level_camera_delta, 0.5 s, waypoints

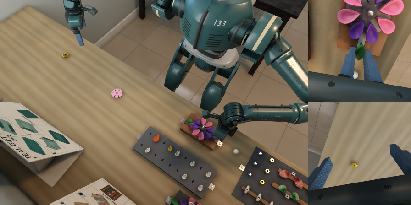R -329 745 795, -1 100 -1, 7 -1 -100, 110. L 280 894 350, 0 100 0, 59 0 81, 17. Base. Camera 962, 1 87 50, 100 -1 0

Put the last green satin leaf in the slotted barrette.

L501509500500499500496 B500500500
